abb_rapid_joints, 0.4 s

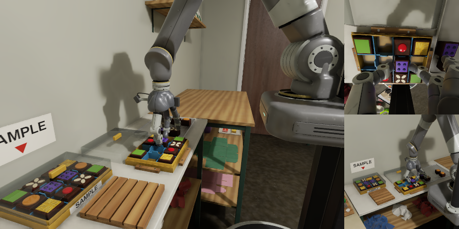R joints -11 27 -5 125 -8 33 87, 491 41 58, 1 -3 -100, 1 -100 3, 38, tips 0 -31 176, 30 106 170, 0 30 178, -30 105 170. Torso joints 706. Camera 241 657 336, 31 -91 -28, -95 -32 0
MoveAbsJ [-10.8,26.7,-4.7,124.7,-7.9,33.2,87.0], vmax, fine, tool0;
g_MoveTo 37.7;
Set_thumb [0.0,-31.2,175.8];
Set_index [30.3,105.6,170.4];
Set_middle [0.0,29.8,178.0];
Set_ring [-30.3,105.2,170.4];
Set_torso [706.4];

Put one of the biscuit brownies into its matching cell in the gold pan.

MoveAbsJ [-10.6,24.7,-5.0,124.6,-8.6,35.5,86.0], vmax, fine, tool0;
g_MoveTo 52.1;
Set_thumb [0.0,-38.2,175.8];
Set_index [30.3,121.3,160.0];
Set_middle [0.0,36.8,178.1];
Set_ring [-30.3,121.0,159.9];
